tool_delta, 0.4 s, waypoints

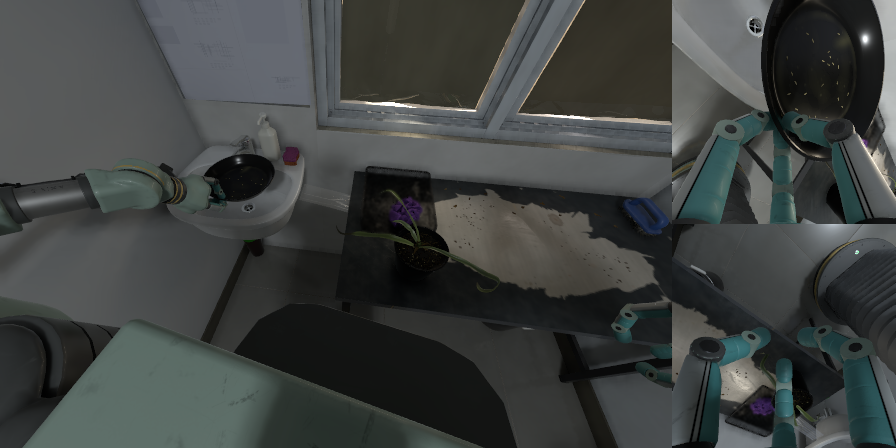R 465 403 74, 1 100 -1, -100 1 -1, 32, tips 0 -24 147, 21 12 147, -21 12 146. L -327 491 479, 18 78 60, 23 -63 74, 0, tips 0 7 145, 7 -6 146, -6 -6 145. Base. Head 17 52. Camera 707, 0 78 62, 100 0 0

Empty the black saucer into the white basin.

R500500500500500500499t500500500i500500500m500500500 L576458526500508489504t500480487i493515492m507515492 B500500500
